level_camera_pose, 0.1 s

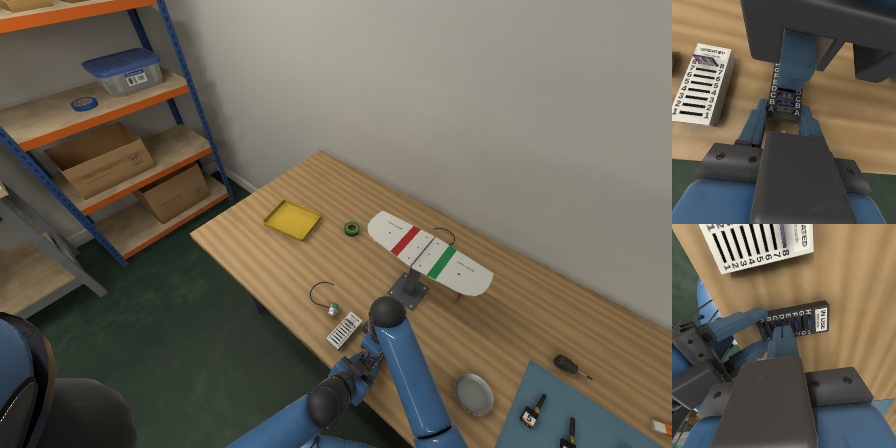R 110 815 273, 0 100 0, 68 0 74, 1. L 86 851 246, 52 64 56, 73 0 -68, 46. Base. Camera 872, 0 74 67, 100 0 0
R528704318500600500568500574001 L522713311552564556573500432046 B500500500

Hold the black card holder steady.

R528704318500600500568499574000 L521713311552564556573500432036
